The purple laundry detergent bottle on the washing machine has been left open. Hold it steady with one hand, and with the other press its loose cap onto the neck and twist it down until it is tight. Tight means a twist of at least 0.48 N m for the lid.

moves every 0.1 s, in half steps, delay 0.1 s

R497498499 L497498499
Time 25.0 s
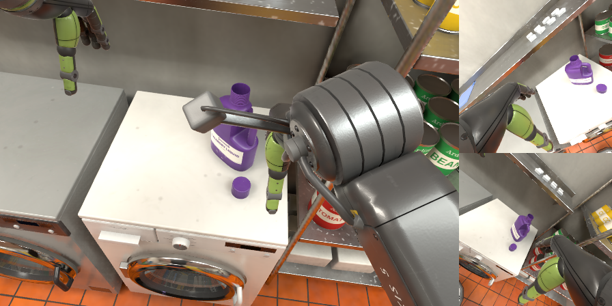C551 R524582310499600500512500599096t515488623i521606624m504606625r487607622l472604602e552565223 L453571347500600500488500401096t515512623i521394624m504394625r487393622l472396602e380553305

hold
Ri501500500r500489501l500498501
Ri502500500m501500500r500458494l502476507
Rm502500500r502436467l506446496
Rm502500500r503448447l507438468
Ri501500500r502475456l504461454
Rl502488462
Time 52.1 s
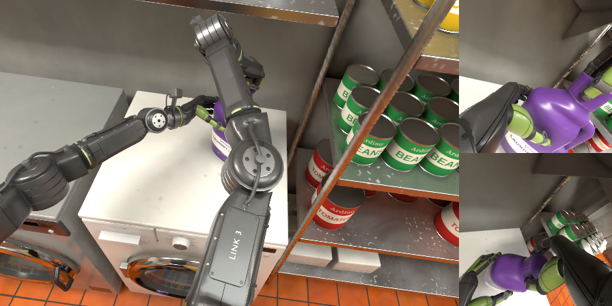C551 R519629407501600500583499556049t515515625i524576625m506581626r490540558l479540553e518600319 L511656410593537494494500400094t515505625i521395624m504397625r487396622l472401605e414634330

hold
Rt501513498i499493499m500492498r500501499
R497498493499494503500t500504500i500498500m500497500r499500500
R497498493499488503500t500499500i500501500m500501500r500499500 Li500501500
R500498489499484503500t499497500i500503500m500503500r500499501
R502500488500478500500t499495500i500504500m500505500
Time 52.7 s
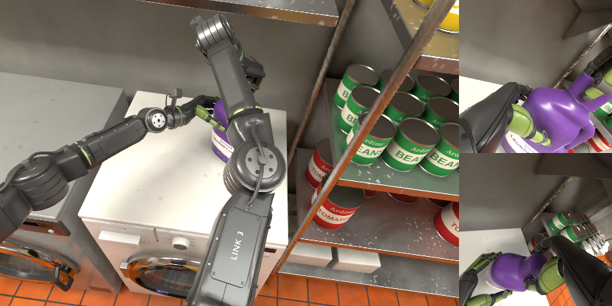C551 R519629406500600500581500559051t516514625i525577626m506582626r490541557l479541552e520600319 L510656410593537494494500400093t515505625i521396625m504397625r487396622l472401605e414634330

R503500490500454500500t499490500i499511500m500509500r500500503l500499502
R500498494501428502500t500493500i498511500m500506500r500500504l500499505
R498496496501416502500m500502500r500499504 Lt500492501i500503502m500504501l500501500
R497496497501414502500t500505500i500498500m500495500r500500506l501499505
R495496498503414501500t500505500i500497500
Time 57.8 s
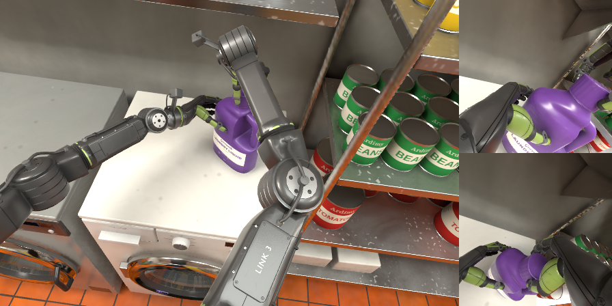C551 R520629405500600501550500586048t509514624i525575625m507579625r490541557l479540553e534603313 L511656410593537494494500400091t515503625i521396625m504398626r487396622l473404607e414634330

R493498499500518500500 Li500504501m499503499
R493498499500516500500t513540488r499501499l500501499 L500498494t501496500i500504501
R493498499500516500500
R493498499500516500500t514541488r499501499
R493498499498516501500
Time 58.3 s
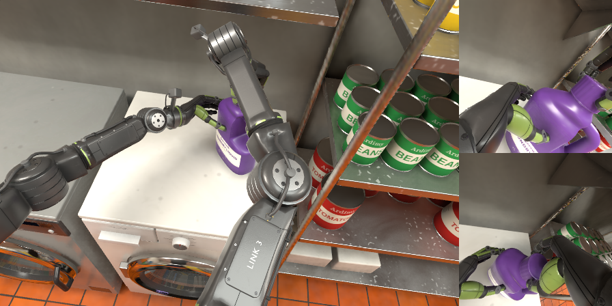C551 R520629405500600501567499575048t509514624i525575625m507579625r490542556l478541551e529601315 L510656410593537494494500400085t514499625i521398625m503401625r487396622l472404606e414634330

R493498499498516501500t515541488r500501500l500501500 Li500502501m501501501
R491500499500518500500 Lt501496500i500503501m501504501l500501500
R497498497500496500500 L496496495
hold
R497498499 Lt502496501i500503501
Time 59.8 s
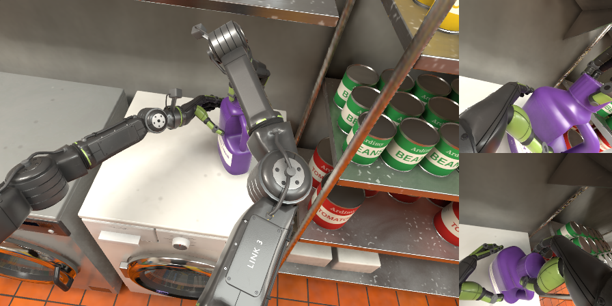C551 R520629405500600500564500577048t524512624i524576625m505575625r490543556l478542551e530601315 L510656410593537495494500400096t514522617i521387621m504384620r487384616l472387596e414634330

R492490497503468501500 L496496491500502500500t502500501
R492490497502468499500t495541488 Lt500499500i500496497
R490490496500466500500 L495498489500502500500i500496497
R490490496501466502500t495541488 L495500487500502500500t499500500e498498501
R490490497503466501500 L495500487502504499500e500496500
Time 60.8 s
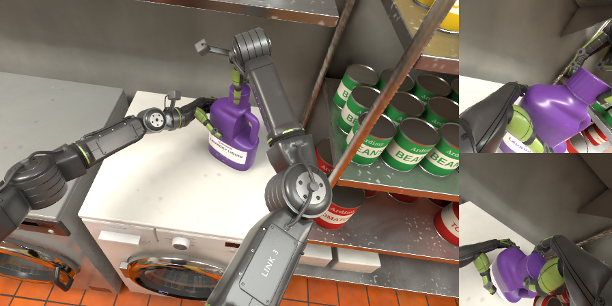C551 R517629406500600500511500599049t516513624i523576625m506577626r490543556l478542551e538604311 L510657408592538491490500400096t515523618i521384620m504384620r487383615l472386595e413634330

R494498496500492500500 L496498491500502500500i500497496
Li500503501
hold
hold
hold
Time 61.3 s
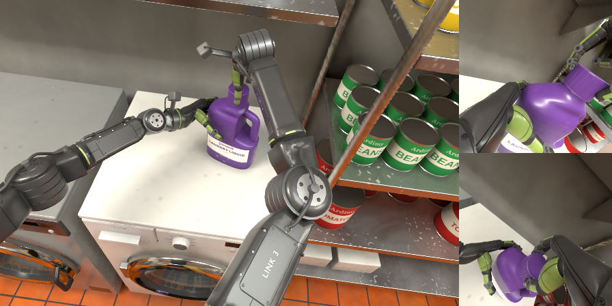C551 R516629406500600500504500600049t515513624i523576625m506578626r490543556l478542551e538605311 L511658407592538489489500401096t515523618i521382617m504384620r487383615l472386595e413635330

Li500501501
Lt500499500m500503502r500502501l500502502
L494494496t500495502i500504502m500505503r500505503l500505504
L490494497t500493503i500507504m500508504r500507504l500507505
L490496497t500489505i500511506m500512504r500511505l500509506
Lt500492504i500509505m500512503r500511504l500512507
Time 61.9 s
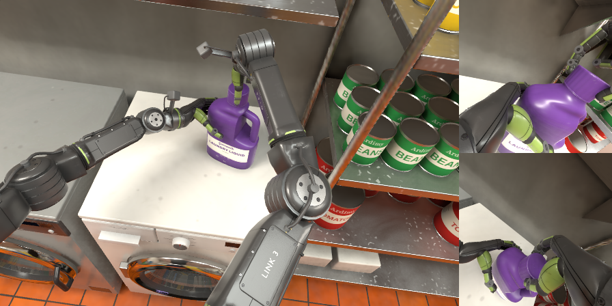C551 R516629406500600500504500600049t515513624i523576625m506578626r490543556l478542551e538605311 L510657408592538489489500401096t515518620i521389621m504390623r487389619l472392600e413634330

L495496493t500492504i500510504m500510502r500510502l500509505
Lt500493502i500502500m500513500r500514501
Lt500491501i500497499m500511500r500512500l500502501
Lt500493500m500499500r500499500
Rt504541488i498480495m499480493 Lt500498501i500506502m500501500r500501500l500504502
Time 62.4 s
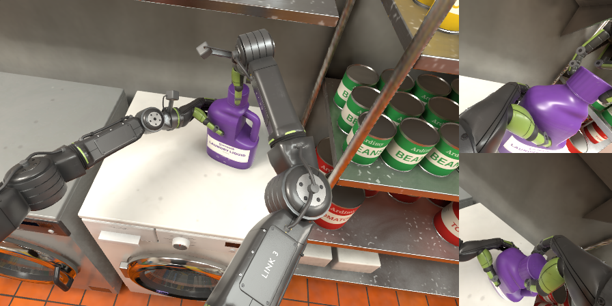C551 R516629406500600500504500600049t513513624i524575625m507578626r490543556l478542551e538605311 L509657408592538490489500401092t515506624i521394624m504404625r487404621l472403606e413635330

Lt500481503i499518504m500505500r501503500
Lt501466502i499525504m500512500r501505501
Lt502456499i499523502m500514499r501507501
Li500519502r500508501
Rt506541488i498481495 Lm500513499r500507501
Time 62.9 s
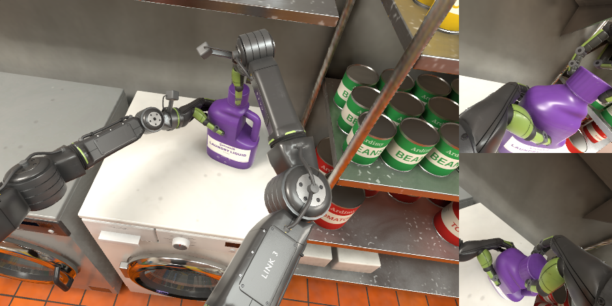C551 R516629405500600500504500600049t512513624i524575625m506578625r490543556l478542551e538605311 L509657408592538489488500401085t515504625i521404626m504404625r488403622l472406608e413635330

Lt501457498
hold
Rt507541488
R497496499500510500500
R497496499500520500500
R497496499499528498500t509542488
R499496498499536498500
R501496497500538500500t513542488
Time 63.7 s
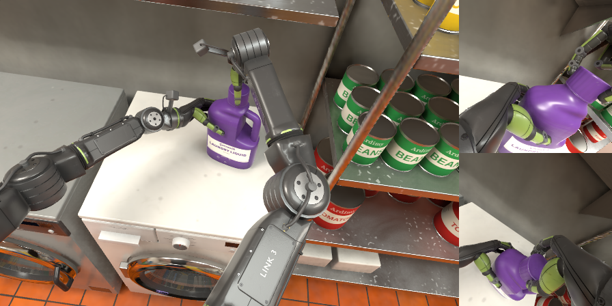C551 R516629406500600500515500599048t509512624i525574625m507578625r490543556l478542551e537604312 L509657408592538489488500401085t515504625i521404626m504404625r487404622l472407608e413635330

R501496497500538500500
R501496497500532500500t517542488m498479493
R501496497500524500500
R501496497499518498500t520542488i496483496
R498496496500500500500t521543488 L495496493500500500500
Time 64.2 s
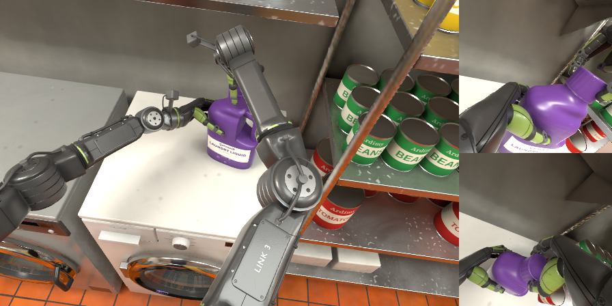C551 R516629406500600500541500591048t506513624i525573625m508578625r490543556l478542551e534602313 L509657408592538488488500401085t515503625i521403626m504404625r487403622l472407608e413635330

Rt522543487
L498496494
hold
Rt521543486i496482495
R497498497500500500500 L495496493500500500500m501514500r500506500
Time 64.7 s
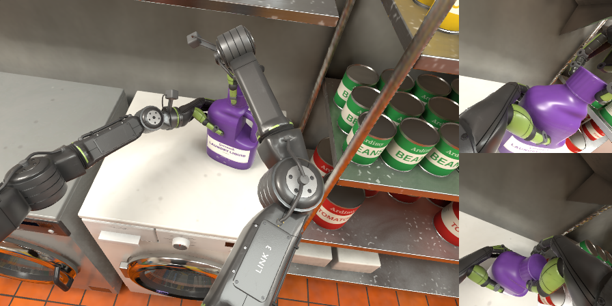C551 R516629406499600500539500592048t509512624i525574625m507578625r490543556l478542551e534602313 L509657407592538487487499401085t514503625i521403626m504404625r487403622l472407608e413635330

Rt522544486
hold
hold
Lt502459498m500515499r500508501
Rt512526496i498490498m499489497 L498496496t501477501i500510501m500509500r500504501
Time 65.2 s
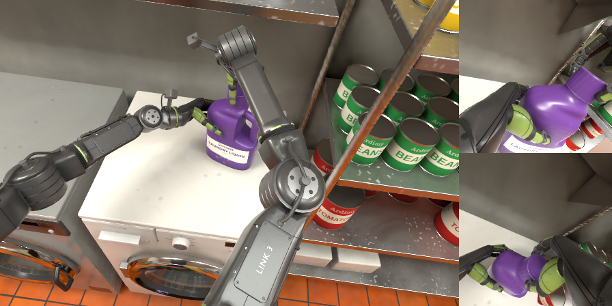C551 R516629405499600500536500593049t512511624i524573625m507577625r490543556l478542551e535603313 L509657407592538486485499401085t514503625i521403626m504403625r487402622l472406608e412635330

R498496501501502497500t501502500i500499500m500499500 L498496496502496499500t500498500i500501500m500501500r500501500
R498496501501500497500t500498500i500502500m500502500 L498496496502494499500t500502500i500498500m500498500r500498500l500498499
R497496499500500500500t500497500i500504500m500504500 Lt500503499i500496500m500496500r500496500l500496498
R499494498500498500500t502494499i500510500m500510500r500499502l500499501 L497496497t501506499i500493499m500489499r500489499l500489495
R499490498t504489499i500517500m500515500l501498503 L495494498t501517492i500486494m500484495r500485495l499482489
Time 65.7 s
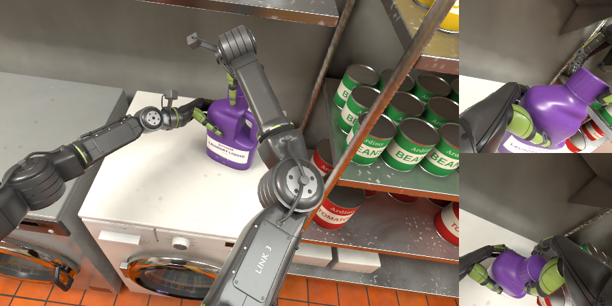C551 R516629406500600500534500594056t511507624i524576625m506579625r490543556l478542551e534603313 L509657407592538488487499401093t514507624i521398625m504400625r487399622l472406607e412635330

R498476496t504492500i500514500m500511500r500498506l501498506 L490494497t501517492i500486492
R496454495t502497501r500499504l501499503 L486492497t500510495i500490494
R494440481t501502501 L476488499t501501499i500497497m500498499l499494496e476490510
R492438449r500500502l500500502 L461482501i500502500l500496497e460488514
R492452421t500502500 L445476503e443492514
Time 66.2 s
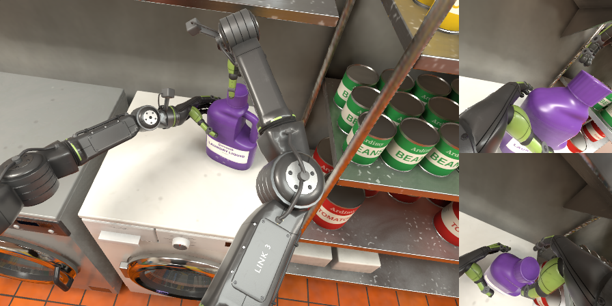C551 R516619403500600500534500594077t515500624i524592625m507592625r490541561l478540555e533598313 L506656408592538488488499401096t515521618i521384618m504385621r487385617l472390598e408634332

R491474404r500500502 L434470501i500502501l500499499
R493492408t500501500r500500502l500500502 L426468504t499500500
R493498429r500500502 L422464506
R493498455r500500502 L429470505
R496498480 L446478505
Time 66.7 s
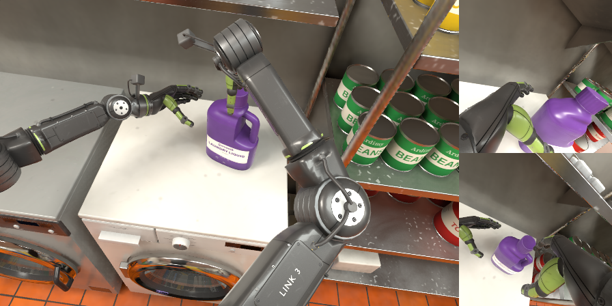C551 R514614382500600501534499594076t515501624i524592625m507592625r490541565l478540559e547597302 L487648410592538489488500401096t515520618i521386619m504385621r487385617l472390598e389630336

Rl501499501 L468484502
R499500498
L498496494
hold
hold
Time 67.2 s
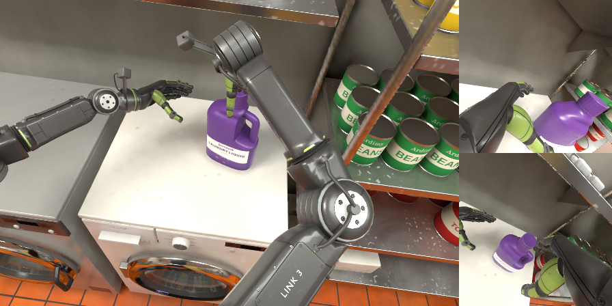C551 R514614381500600500534500594076t515501624i524592625m507592625r490541566l479539560e549598301 L482646411592538488487500401096t515520618i521386619m504385621r487385617l472390598e382629336

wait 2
R496498500 L496496495
L496494495
hold
L496496495
hold
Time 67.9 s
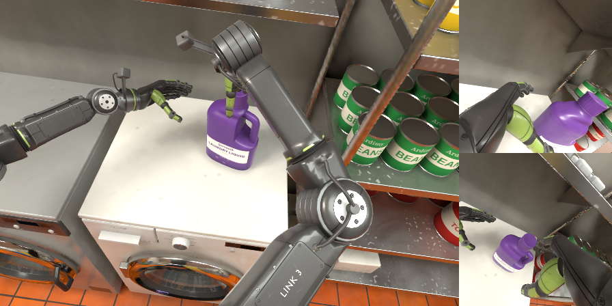C551 R514614381500600500534500594076t515501624i524592625m507592625r490541566l479539560e548598301 L481646411592538488488500401096t515520618i521386619m504385621r487385617l472390598e382629336

hold
hold
hold
hold
hold
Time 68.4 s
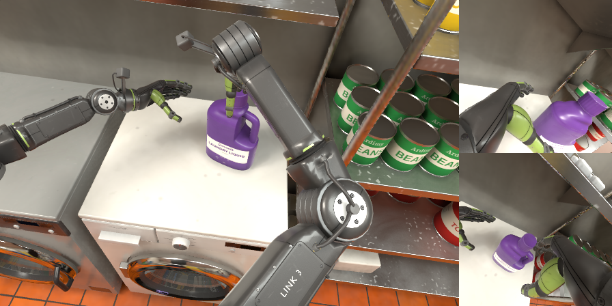C551 R514614381500600500534500594076t515501624i524592625m507592625r490541566l479539560e548598301 L481646411592538488488500401096t515520618i521386619m504385621r487385617l472390598e382629336

hold
hold
hold
hold
hold
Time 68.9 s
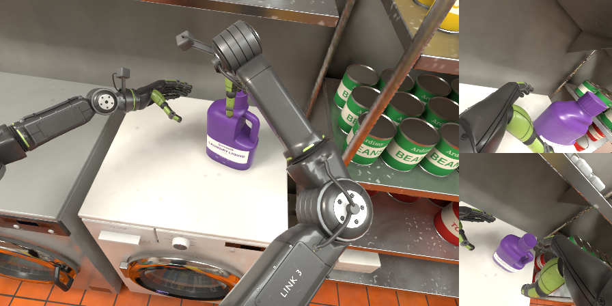C551 R514614381500600500534500594076t515501624i524592625m507592625r490541566l479539560e548598301 L481646411592538488488500401096t515520618i521386619m504385621r487385617l472390598e382629336

done
